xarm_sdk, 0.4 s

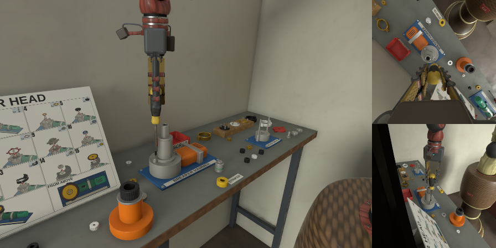R 601 -77 245, 0 0 -100, -61 79 0, 31. Camera 212 401 411, 49 -80 -36, -85 -53 3
arm.set_servo_cartesian([601.1, -76.7, 245.1, -179.9, 0.0, -142.2])
arm.set_gripper_position(200)

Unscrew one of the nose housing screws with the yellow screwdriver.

arm.set_servo_cartesian([601.8, -78.1, 240.7, -179.9, -0.1, -138.2])
arm.set_gripper_position(140)
